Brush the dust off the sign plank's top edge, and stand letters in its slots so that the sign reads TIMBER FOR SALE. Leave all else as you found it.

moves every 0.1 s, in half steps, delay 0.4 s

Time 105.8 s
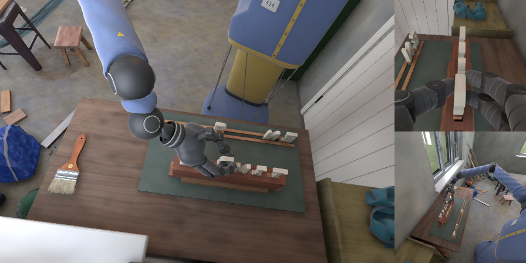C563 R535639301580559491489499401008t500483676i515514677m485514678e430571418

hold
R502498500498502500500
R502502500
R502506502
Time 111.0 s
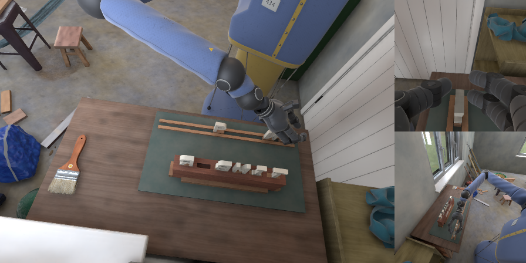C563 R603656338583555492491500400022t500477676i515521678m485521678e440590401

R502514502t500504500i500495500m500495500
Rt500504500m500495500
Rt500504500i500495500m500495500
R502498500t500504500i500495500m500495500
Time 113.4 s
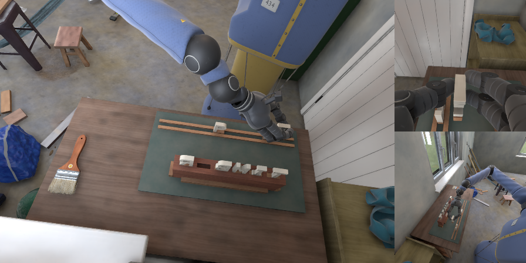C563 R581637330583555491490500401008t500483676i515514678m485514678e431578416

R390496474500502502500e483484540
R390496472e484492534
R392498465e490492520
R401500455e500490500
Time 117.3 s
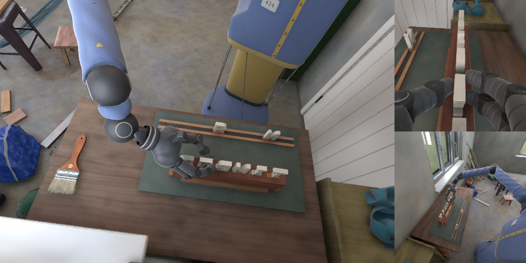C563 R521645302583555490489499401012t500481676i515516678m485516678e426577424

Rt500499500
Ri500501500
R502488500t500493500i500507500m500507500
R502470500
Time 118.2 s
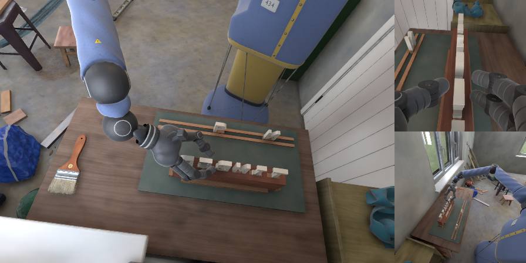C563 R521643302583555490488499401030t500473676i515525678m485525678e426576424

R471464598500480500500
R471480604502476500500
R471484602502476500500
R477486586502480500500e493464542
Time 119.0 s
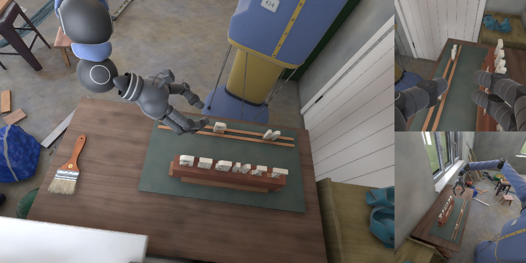C563 R512620329583555505507498400034t500471676i515528678m485528678e421560442

R504498500
hold
hold
hold
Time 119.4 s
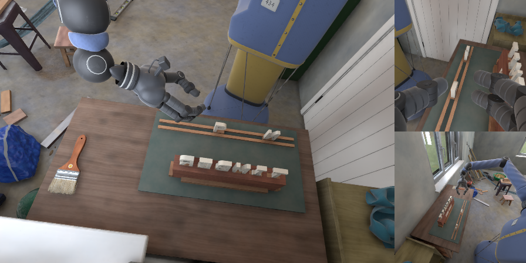C563 R509619338583555511514499401034t500471676i515528678m485528678e420555447

hold
hold
hold
hold
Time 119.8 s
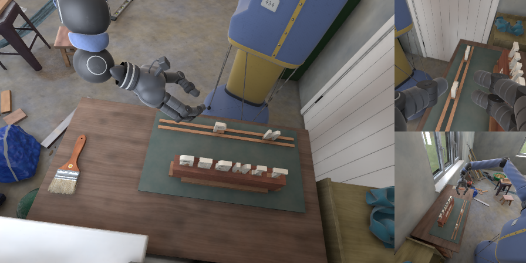C563 R509619338583555511514499401034t500471676i515528678m485528678e421555447

hold
hold
hold
hold
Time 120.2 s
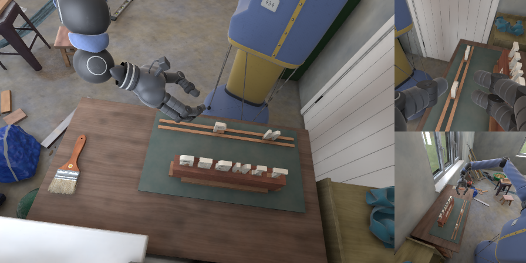C563 R509619338583555511514499401034t500471676i515528678m485528678e421555447

hold
hold
hold
hold
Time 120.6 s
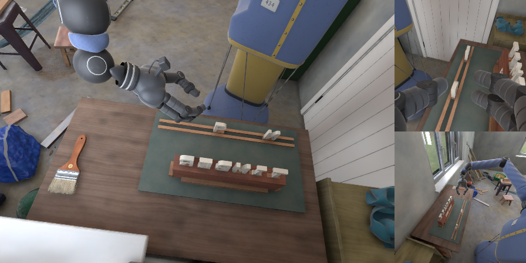C563 R509619338583555511514499401034t500471676i515528678m485528678e421555447

done
